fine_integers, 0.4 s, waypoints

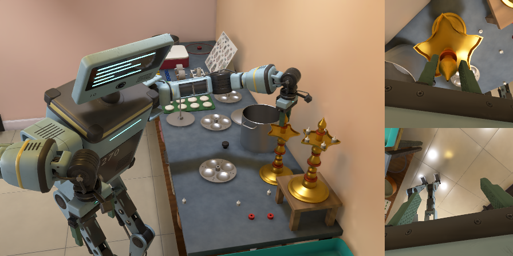R 373 -374 383, 0 0 -100, 0 -100 0, 110. L 560 561 306, 0 1 -100, -10 -99 -1, 38. Base. Camera 994 -837 1169, -46 71 -54, 84 55 0
37277,-37429,38259,-31407,6,-16,11000,56027,56104,30618,-31286,1608,-25,3831,0,0,0

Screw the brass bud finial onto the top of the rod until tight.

37278,-37421,38261,-31409,5,-16,11000,56011,56115,30584,-29020,-11963,-86,3831,-12,9,0
